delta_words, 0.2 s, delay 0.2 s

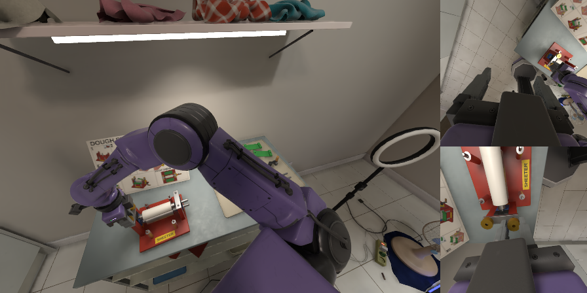R -331 548 218, 0 100 0, 46 0 -89, 26. L -559 243 83, 0 100 0, 74 0 67, 94. Base. Head -42 42. Camera 717, 0 67 74, 100 0 0

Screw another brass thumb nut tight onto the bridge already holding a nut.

R down 8 close 26 L right 0 B500500500 E500500
